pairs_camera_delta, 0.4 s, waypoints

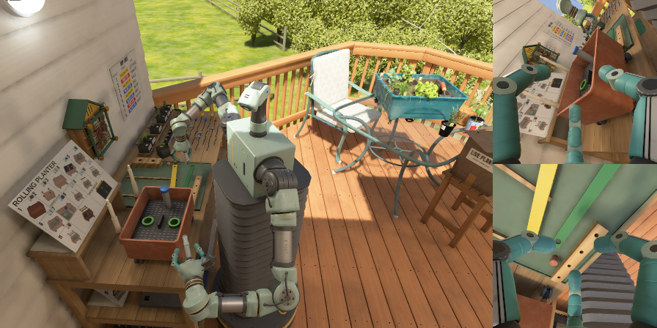R -360 -17 1708, 0 79 61, 100 -1 2, 50, tips 0 -33 134, 29 17 135, -29 17 134. L -226 308 1105, -31 -58 75, 82 24 52, 67, tips 0 42 146, 36 -21 147, -36 -21 146. Base. Camera 1999, 1 -79 -61

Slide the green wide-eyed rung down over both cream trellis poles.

R: position x=+10 y=+37 z=+121 rotation rx=+0.0 ry=+3.9 rz=+3.5 grip=+1 thumb thumb_x=+0 thumb_y=+0 thumb_z=+0 index index_x=+1 index_y=+0 index_z=+0 middle middle_x=-1 middle_y=+0 middle_z=+0 | L: position x=+0 y=+0 z=+0 rotation rx=+0.1 ry=+0.0 rz=+0.0 grip=+1 index index_x=+0 index_y=+0 index_z=+0 middle middle_x=+0 middle_y=+0 middle_z=+0 | base forward=+0 left=+0 turn_left=+0.0
